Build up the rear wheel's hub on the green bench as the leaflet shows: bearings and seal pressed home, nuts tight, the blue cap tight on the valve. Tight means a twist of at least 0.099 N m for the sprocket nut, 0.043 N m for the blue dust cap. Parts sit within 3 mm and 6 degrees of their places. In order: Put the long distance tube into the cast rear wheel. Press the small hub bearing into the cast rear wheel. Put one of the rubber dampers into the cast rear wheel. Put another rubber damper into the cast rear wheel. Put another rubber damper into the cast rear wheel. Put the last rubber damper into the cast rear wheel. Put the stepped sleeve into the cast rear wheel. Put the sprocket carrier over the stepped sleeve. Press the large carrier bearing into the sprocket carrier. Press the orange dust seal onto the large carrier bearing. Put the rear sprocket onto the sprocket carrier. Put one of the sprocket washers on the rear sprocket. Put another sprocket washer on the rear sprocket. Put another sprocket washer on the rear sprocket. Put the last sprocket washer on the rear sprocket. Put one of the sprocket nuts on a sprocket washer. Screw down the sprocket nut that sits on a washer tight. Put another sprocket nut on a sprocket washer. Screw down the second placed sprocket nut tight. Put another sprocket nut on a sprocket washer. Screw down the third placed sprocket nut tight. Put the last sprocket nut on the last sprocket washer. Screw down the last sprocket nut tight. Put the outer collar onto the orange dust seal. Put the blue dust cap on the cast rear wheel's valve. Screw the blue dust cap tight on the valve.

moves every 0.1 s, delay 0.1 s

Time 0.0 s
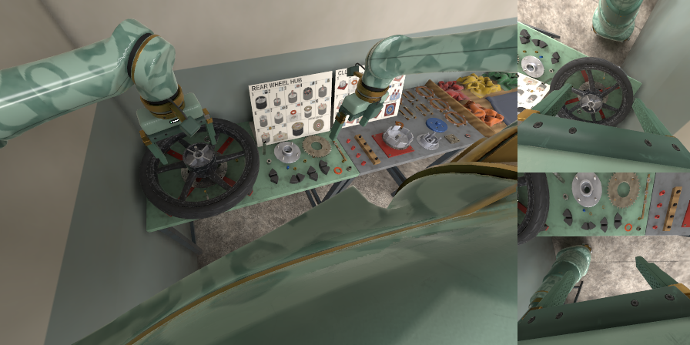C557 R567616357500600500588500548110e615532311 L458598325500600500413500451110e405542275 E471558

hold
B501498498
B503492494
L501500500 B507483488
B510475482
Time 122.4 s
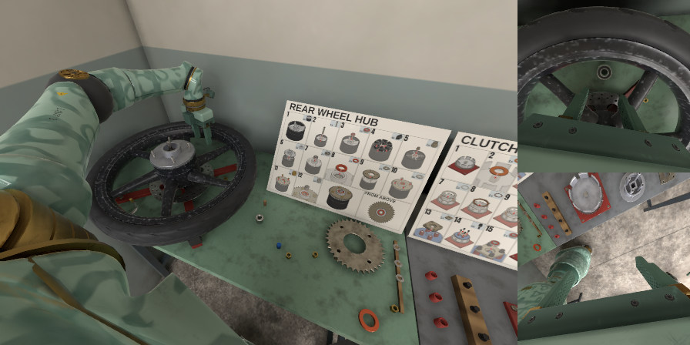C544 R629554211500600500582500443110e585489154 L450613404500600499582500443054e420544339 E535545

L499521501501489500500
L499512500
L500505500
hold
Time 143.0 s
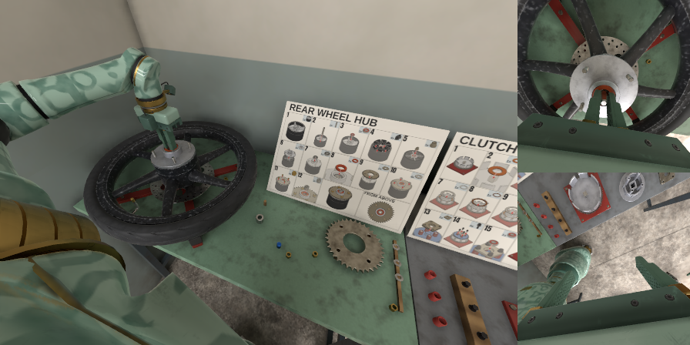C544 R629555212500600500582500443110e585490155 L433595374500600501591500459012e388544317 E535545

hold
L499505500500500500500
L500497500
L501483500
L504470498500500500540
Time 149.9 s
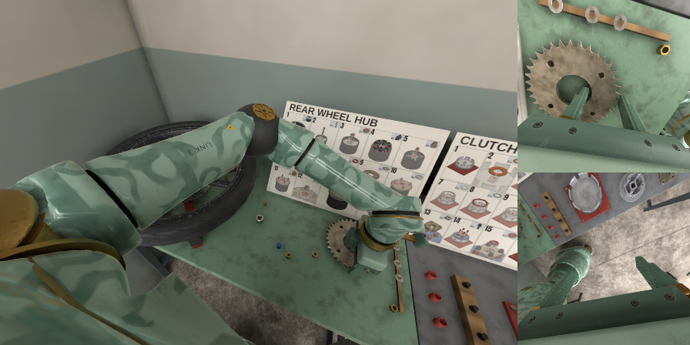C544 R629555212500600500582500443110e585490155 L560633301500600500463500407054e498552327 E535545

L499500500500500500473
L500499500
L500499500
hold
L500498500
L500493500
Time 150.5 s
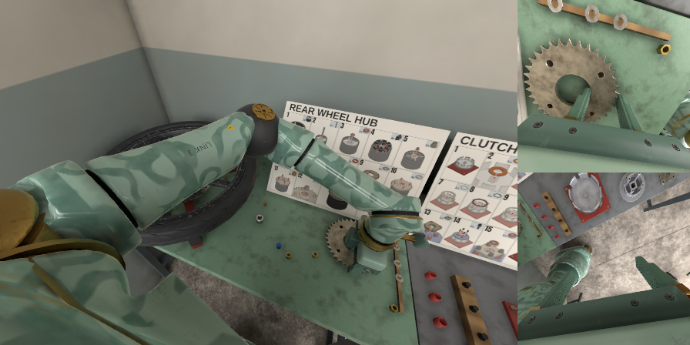C544 R629555212500600500582500443110e585490155 L560633301500600500463500407046e498552327 E535545

L499486501
L492477504
L482469507
L469468514
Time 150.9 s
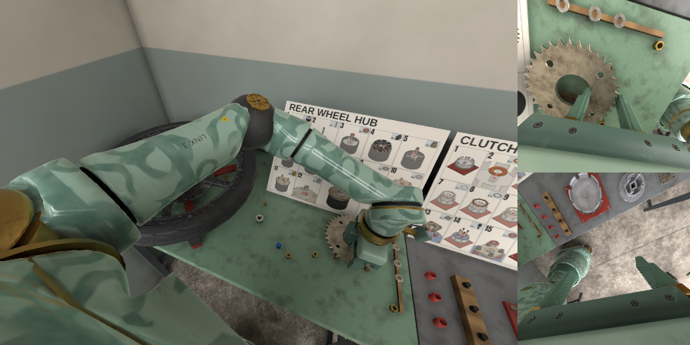C544 R629555211500600500582500443110e585490154 L557626302500600499463499407046e496548329 E535545

L457472520
L450474522
L449473522
L449473522
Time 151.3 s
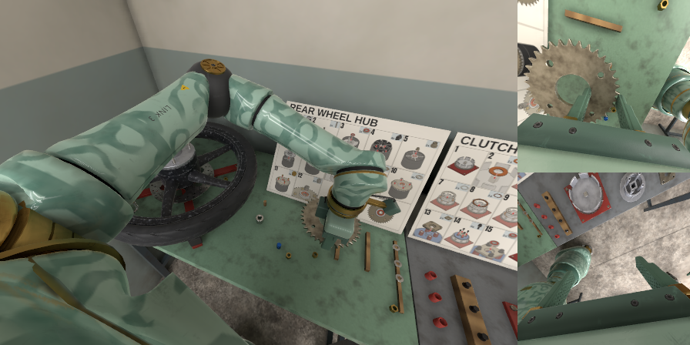C544 R629555211500600500582500443110e585490154 L539615311500600499463500407046e479539338 E535545

L450474522
L449475523
L448475523
L448476523
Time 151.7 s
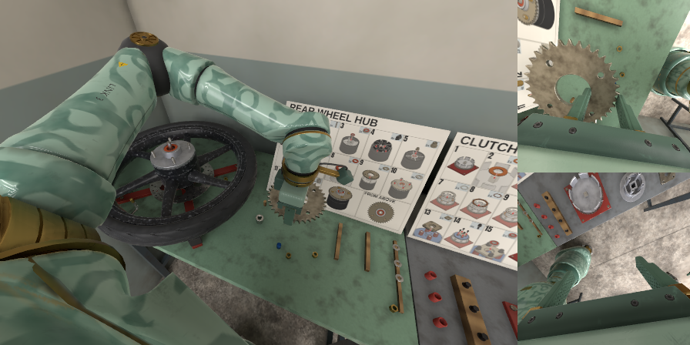C544 R629555211500600500582500443110e585490154 L517604321500600500463500407046e454530343 E535545

L448477523
L447478523
L447479523
L447480523
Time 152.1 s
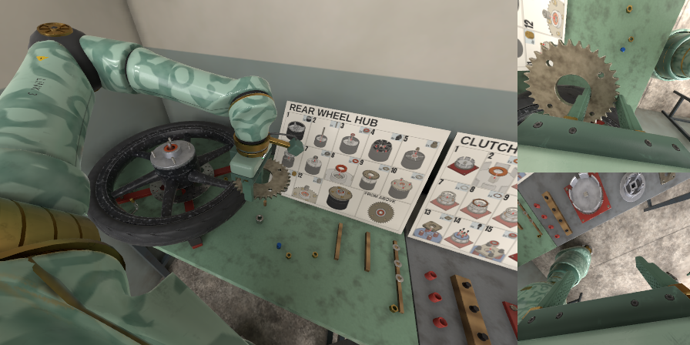C544 R629555211500600500582500443110e585490154 L494595331500600499463500407046e426527339 E535545

L447480524
L448481524
L447481524
L446484524
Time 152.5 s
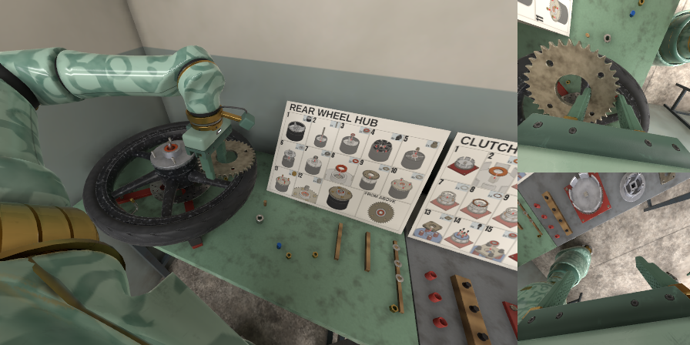C544 R629555211500600500582500443110e585490154 L471588342500600499463500407046e402532328 E535545

L446488524
L446493524
L446498524
L449504523501500501500
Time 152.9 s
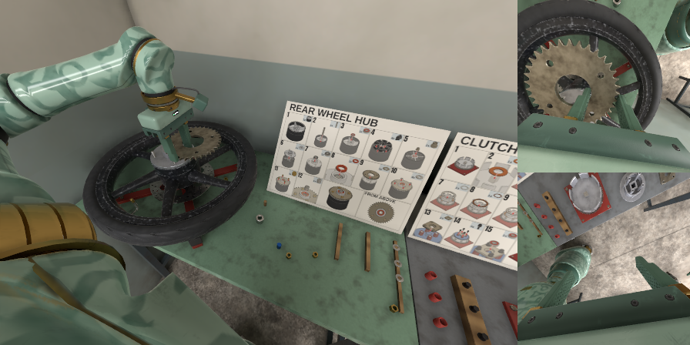C544 R629555211500600500582500443110e585490154 L447584352501600499464499407046e388543316 E535545

L454508520
L466512515
L478516510
L489514505
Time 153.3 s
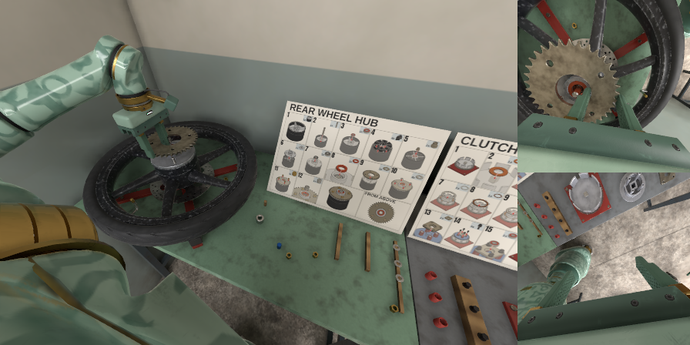C544 R629555211500600500582500443110e586490154 L430589360500600499464499407046e383550308 E535545

L496509501e498509495
Le499505498
L500498500
hold
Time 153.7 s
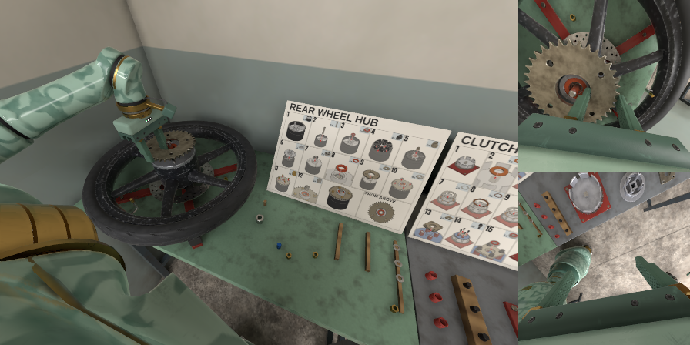C544 R629554211500600500582500443110e585489154 L428593361500600499464499407046e382552307 E535545

hold
L501498500502500499500
hold
hold
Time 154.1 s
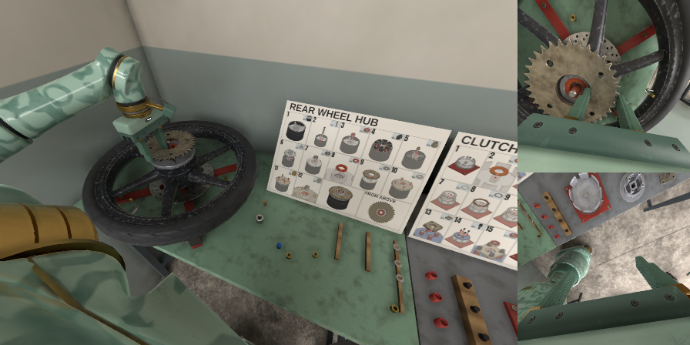C544 R629554211500600500582500443110e585489154 L428593361500600500464500407046e382552307 E535545

hold
L499496500499500501500
L499496500497500502500
L500497500498500501500
L500499500
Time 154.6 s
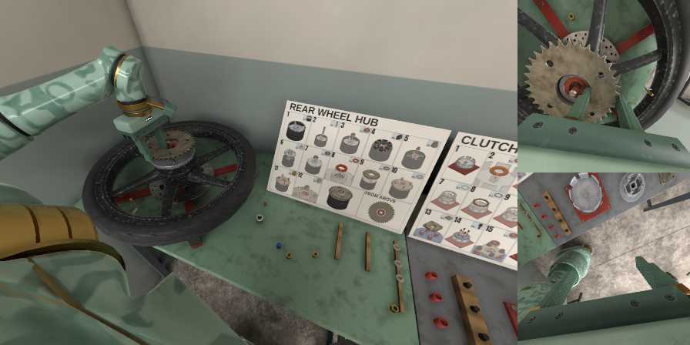C544 R629554211500600500582500443110e585489154 L428593361498600497464496407046e383551308 E535545

L500500500
L500501499
hold
hold
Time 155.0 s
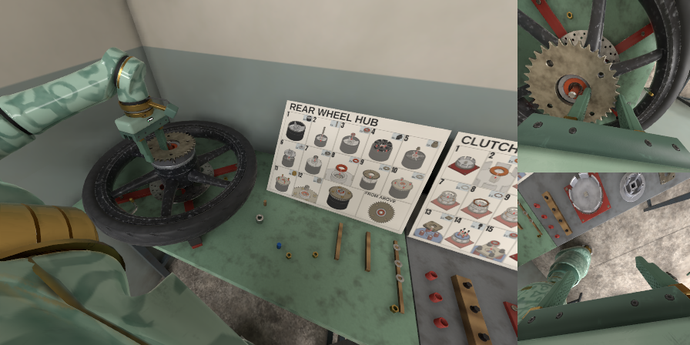C544 R629554211500600500582500443110e585489154 L428594361498600496464495407046e383550308 E535545

hold
hold
hold
L500499500500500500510
L500499500500500500507
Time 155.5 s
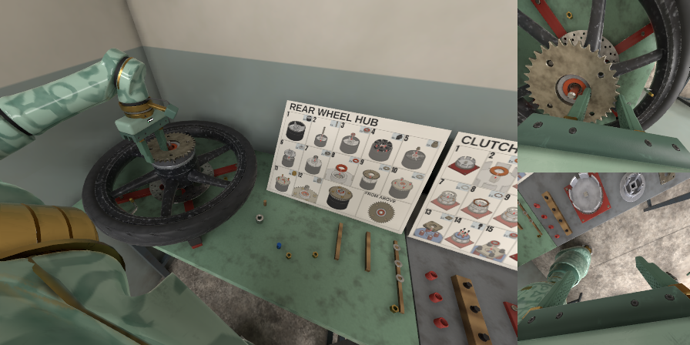C544 R629554211500600500582500443110e585489154 L428594361498600495464495407048e383550308 E535545

hold
L500500500
L500497500
L500491500
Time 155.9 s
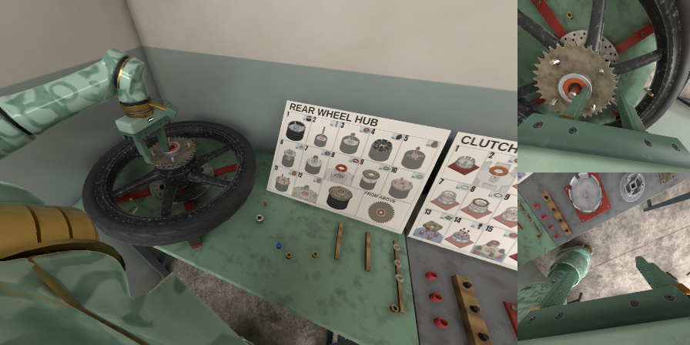C544 R629554211500600500582500443110e585489154 L428594361498600495464495407053e383550309 E535545

L498485498500498499500
L495483494500495499500
L494487493500494499500
L496493497
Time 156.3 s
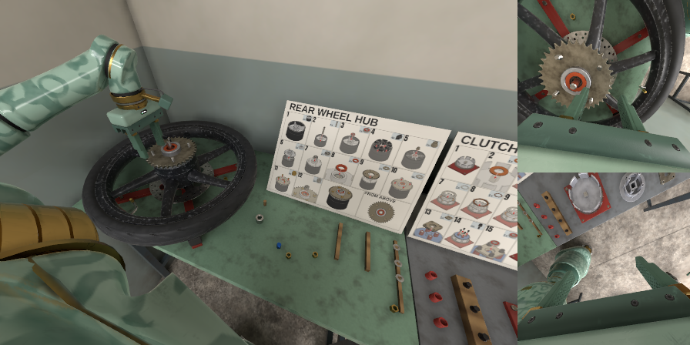C544 R629554211500600500582500443110e585489154 L427588360500600496468496405053e383550308 E535545

Le498492499
Re501499499 Le498487499
Le498488499
L500500499
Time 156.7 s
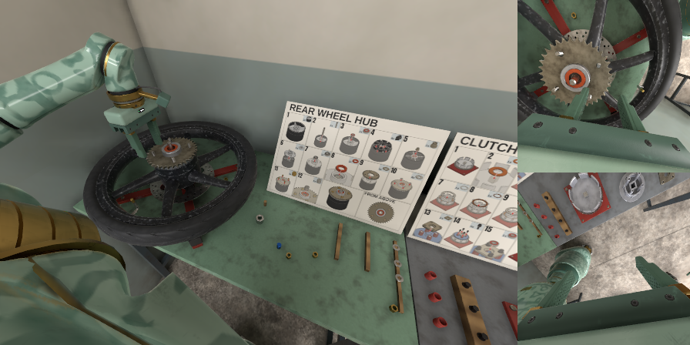C544 R629555212500600500582500443110e586490155 L426587360500600495470496405053e382548307 E535545

Re500500500 Le499491498
Re500502500 Le499489498
Re500502500 Le499490499
Le500491498
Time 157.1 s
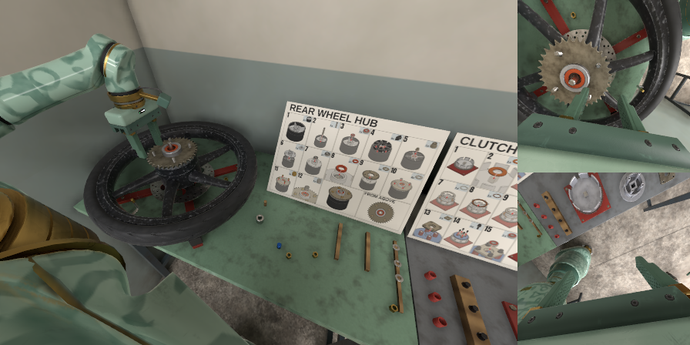C544 R629555212500600500582500443110e586490154 L426588360500600495470495405053e381544306 E535545

Le500490498
Le499489497
L500499500e499488497
Le500487498
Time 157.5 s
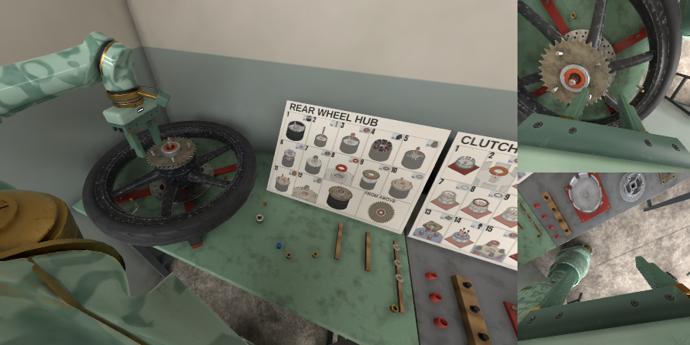C544 R629554211500600500582500443110e585490154 L426587359500600495470496405053e381539305 E535545

Le500488498
Le501488499
L499499500e501485498
Le502483498
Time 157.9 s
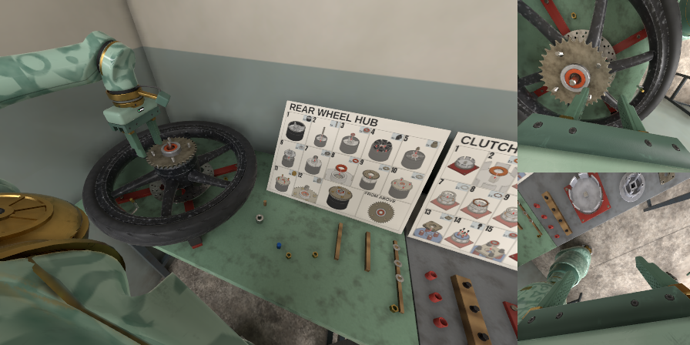C544 R629554211500600500582500443110e585490154 L426587359500600495469495405053e382534305 E535545

Le503481498
Le504480498
Le505478498
L499499500500500499474e506477498
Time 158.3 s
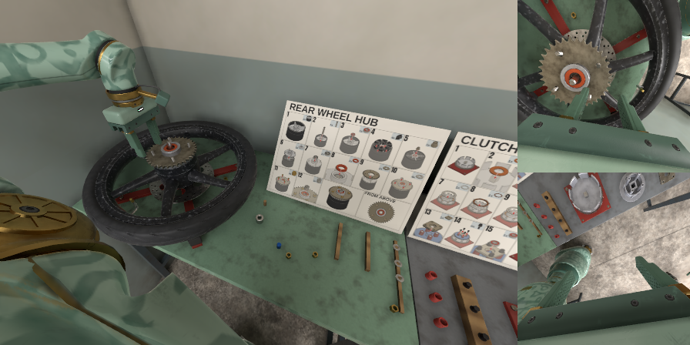C544 R629554211500600500582500443110e585490154 L426587359500600495469495405053e383525304 E535545

L492500492500491497500e500477486
L479501480501477494500
L469502471502467491500
L465504467503462489500
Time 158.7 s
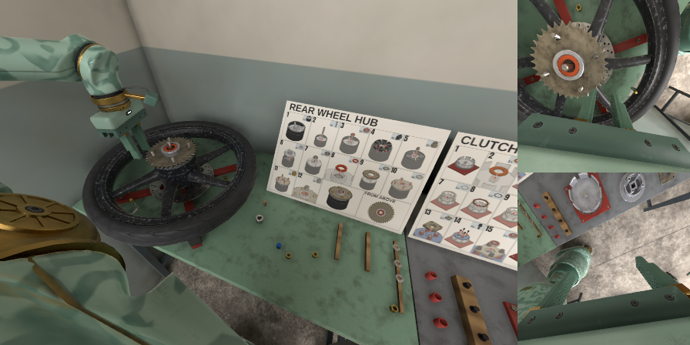C544 R629555211500600500582500443110e585490154 L420588354507600497491497400027e382516297 E535545

L463507467504463487500
L462510468506467485500
L461514468508472483500
L460517468510477482500
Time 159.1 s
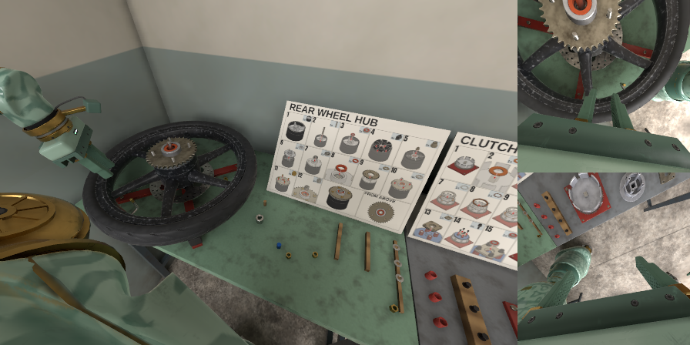C544 R629554211500600500582500443110e585490154 L404592340526596513543500410027e376514270 E535545

L467517473510484484500e504508453
L479512482507490489500e513472490
L483508489506492494500e516457514
L483508491506491495500e511470514
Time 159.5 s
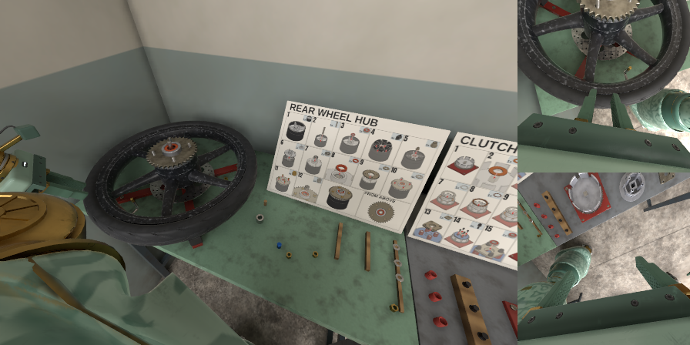C544 R629554211500600500582500443110e586490154 L392598330541585533562500422027e378514251 E535545

L483508490505491494500e504489505
L483509488506492493500e499503497
L481518487511491490500e492525484
L480529486515490486500e486545477
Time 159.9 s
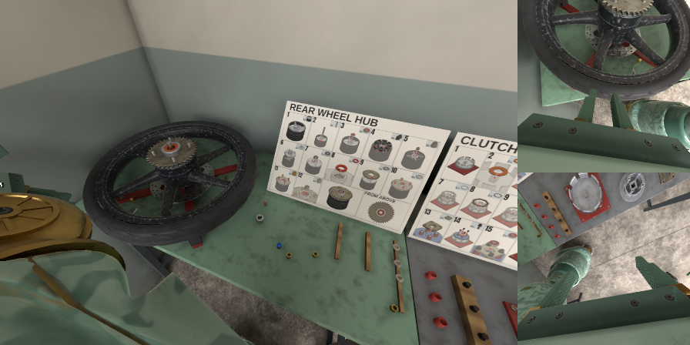C544 R629554211500600500582500443110e586490154 L384602326545576547572500431027e381508254 E535545

L484537489516494486500e485558481
L491541494516498488500e488565485
L498540499515500489500
L503536503513501490500
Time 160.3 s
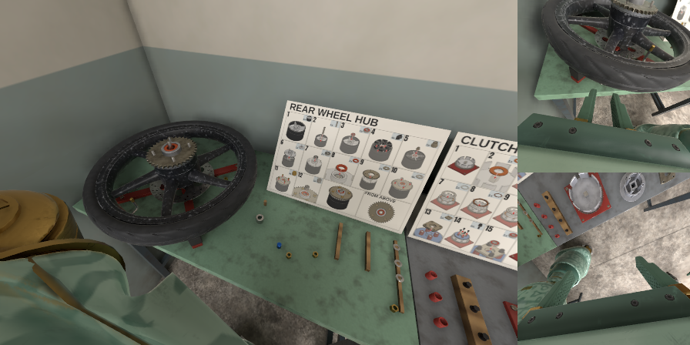C544 R629554211500600500582500443110e585490154 L378618322554551567578500437027e375532245 E535545

L508529509507501494500
L511521514
L509512512
L506506508
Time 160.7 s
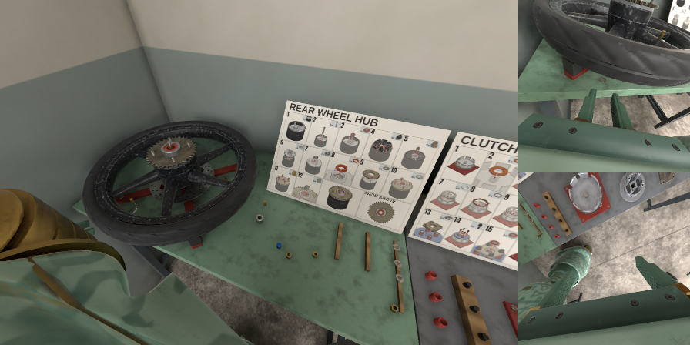C544 R629554211500600500582500443110e585490154 L382630327558540571577500436027e374552246 E535545

L503503504
hold
hold
hold
hold
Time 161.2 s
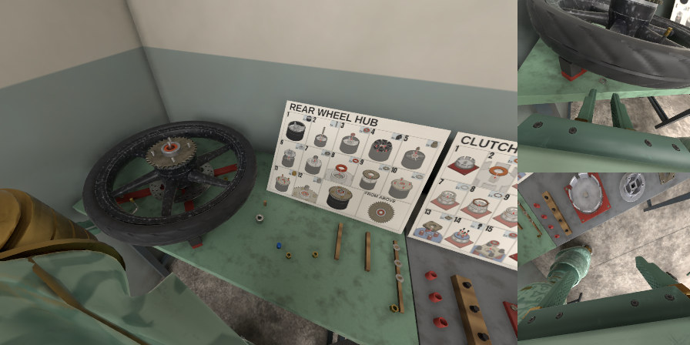C544 R629554211500600500582500443110e585490154 L383631328558541570577500436027e374554247 E535545

L503500504
L506501510
L509501515
L511502517
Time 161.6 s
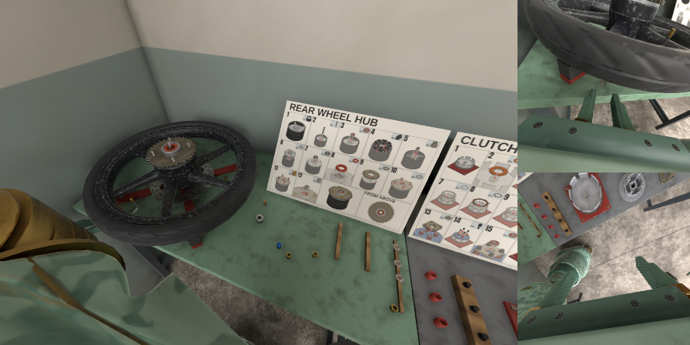C544 R629554211500600500582500443110e585490154 L385631331558541570577500436027e373554248 E535545

L511502516
L510502514
L510502513
L509502511500499500500
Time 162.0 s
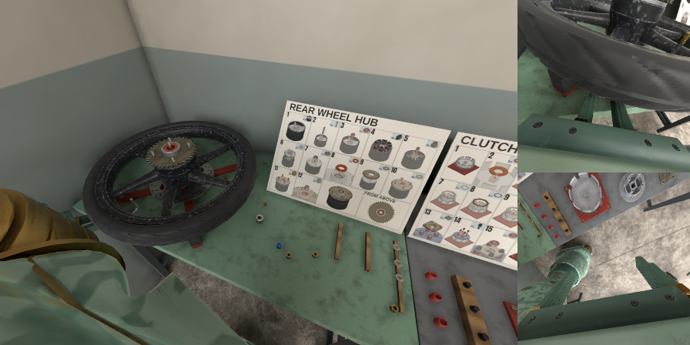C544 R629554211500600500582500443110e585490154 L389632338558541570577500436027e373556252 E535545

L506502507
L503502503
L501502501
L501502501
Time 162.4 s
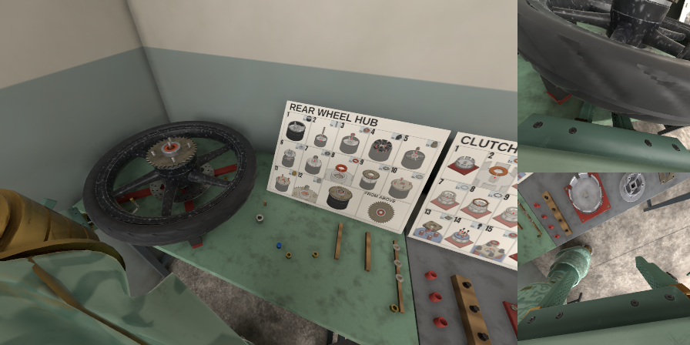C544 R629554211500600500582500443110e585490155 L392633341558541571578500437026e373558254 E535545

hold
hold
hold
L500501500
L500500499500500500483
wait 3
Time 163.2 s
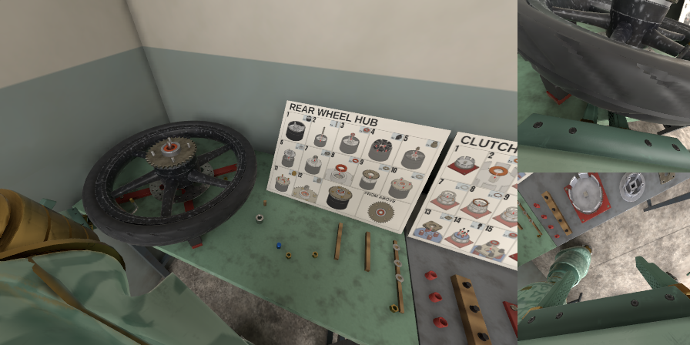C544 R629554211500600500582500443110e585490154 L392633340558540571578500437017e373558253 E535545

L499500500
hold
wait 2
L498498497
L495495493
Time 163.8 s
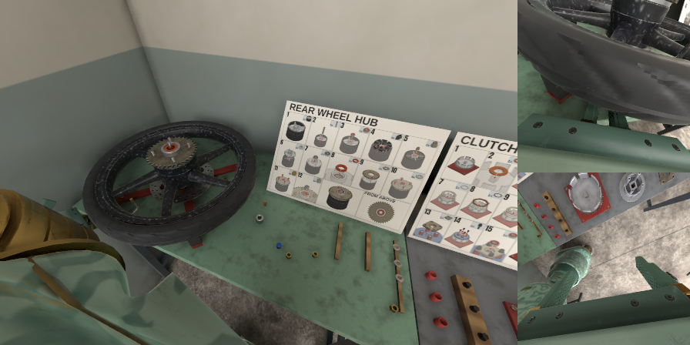C544 R629554211500600500582500443110e585490154 L391633340558540571578500437017e373558253 E535545

L489492486
L484489480e500486490
L481486476e500483490
L480483475e501483488
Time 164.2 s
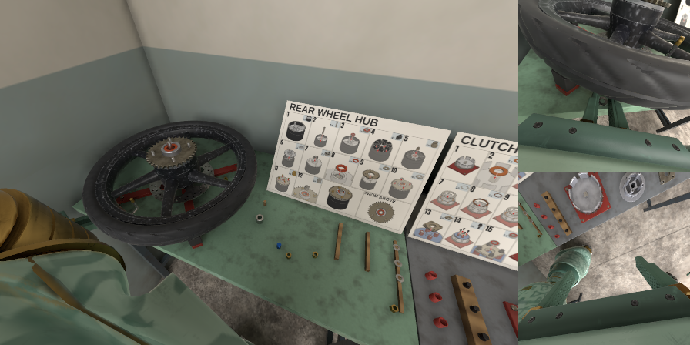C544 R629554211500600500582500443110e585490154 L387630335557541571578500437017e373554250 E535545

L484473481
L490461489
L497451497
L503445504501501500500e505451500
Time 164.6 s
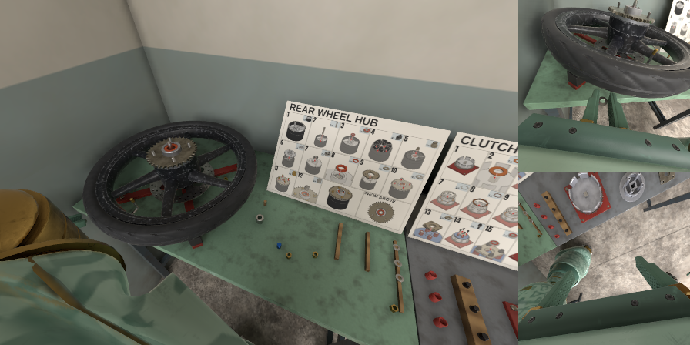C544 R629554211500600500582500443110e586490154 L380618326557541571578500437017e374543244 E535545

L514449517501504500500e503455513
L525459529501507499500e501469519
L532470538501508499500
L536479543500509499500
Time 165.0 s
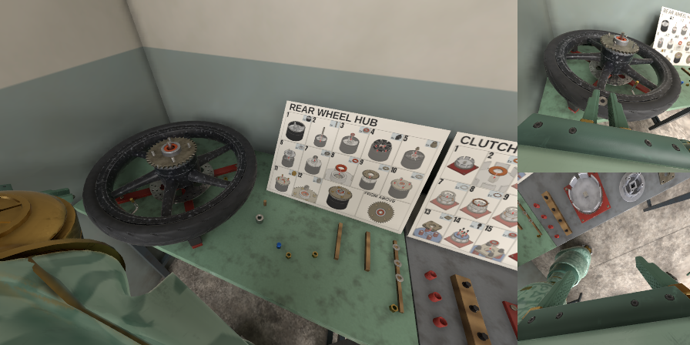C544 R629554211500600500582500443110e585490154 L385597333561541568574501433017e375524248 E535545

L537483544500509499500
L537485543501509499500
L536488540501508500500
L535492537500507500500
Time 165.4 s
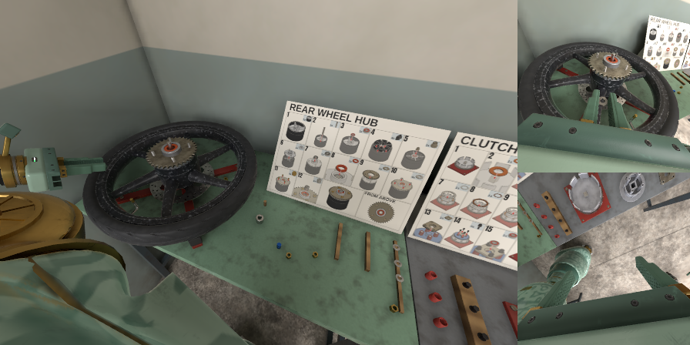C544 R629555211500600500582500443110e586490154 L402589351571541558564500423017e374522263 E535545

L533498532
L530504526
L524506519
L518506513
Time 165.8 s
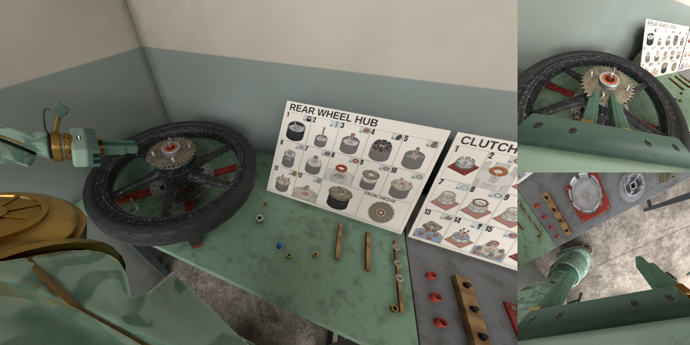C544 R629555211500600500582500443110e585490154 L416588365574541553558499419017e374524276 E535545

L511506508
L505506503
hold
L500501500
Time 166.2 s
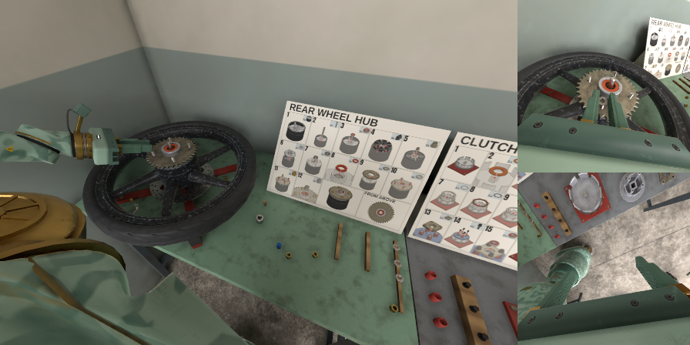C544 R629555211500600500582500443110e585490154 L422591369574541553559500419017e374527280 E535545

hold
hold
hold
L501501499
L502502498500499500500
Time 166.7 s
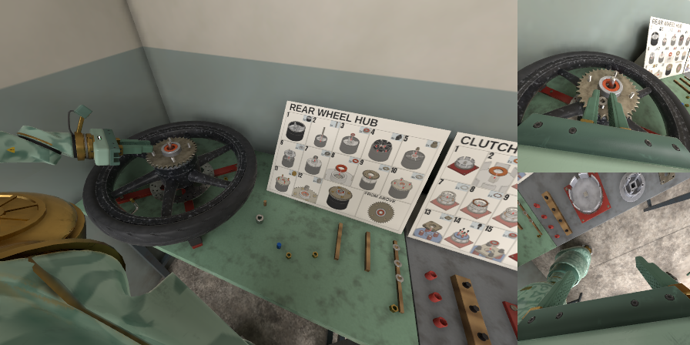C544 R629555211500600500582500443110e586490154 L422591369574541554559500419017e374527280 E535545

L502502498
L500503499
L499503500
L500503500
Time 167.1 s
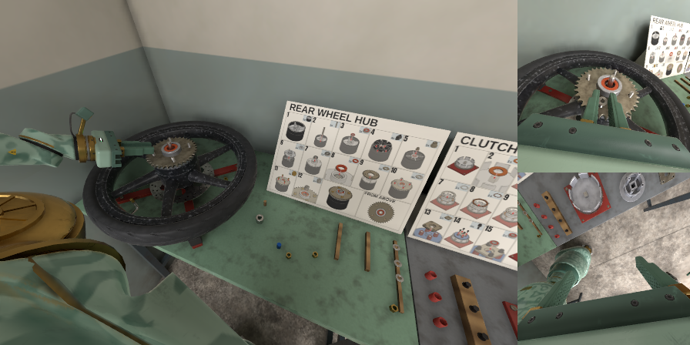C544 R629555211500600500582500443110e586490154 L422592368573541554559500420017e373528280 E535545

hold
L500502500
hold
hold
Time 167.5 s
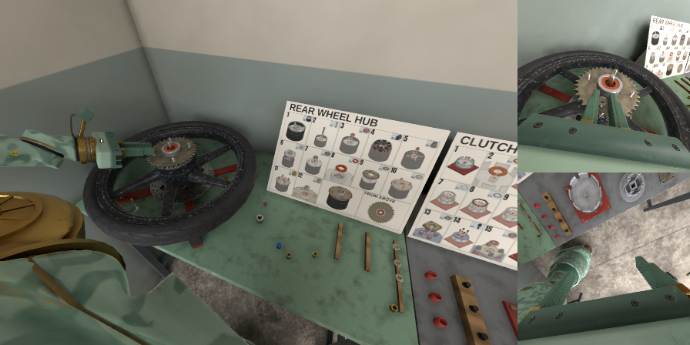C544 R629555211500600500582500443110e586490154 L422593368574540554559500420017e373528280 E535545

L499502499
hold
L500502499
L501502499
L501501500
